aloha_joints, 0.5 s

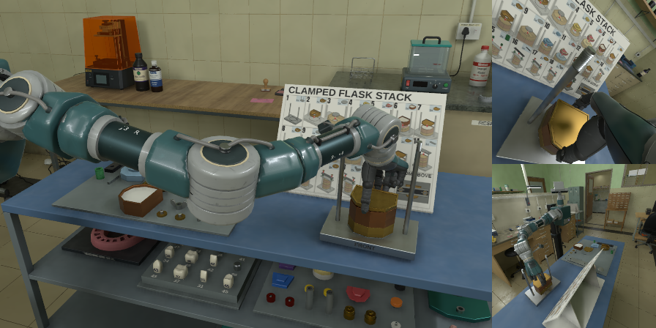R joints 138 105 -131 68 89 -55 -19, 387 -710 952, 1 0 -100, 95 -30 1, 82, tips 16 -3 125, 23 93 126, 6 96 125, -10 43 56, -22 42 51. Torso joints 707. Base. Camera -450 -696 1397, 86 29 -41, 31 -95 -2
[2.410, 1.828, -2.285, 1.184, 1.551, -0.968, -0.323, 0.85, 0.016, -0.003, 0.125, 0.023, 0.093, 0.126, 0.006, 0.096, 0.125, -0.010, 0.043, 0.056, -0.022, 0.042, 0.051, 0.707, 0.000, 0.000, 0.000]

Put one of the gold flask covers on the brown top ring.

[2.400, 1.838, -2.266, 1.204, 1.536, -0.978, -0.311, 0.70, 0.017, 0.036, 0.123, 0.023, 0.073, 0.126, 0.006, 0.078, 0.124, -0.010, 0.044, 0.055, -0.021, 0.042, 0.051, 0.707, 0.000, 0.000, 0.000]
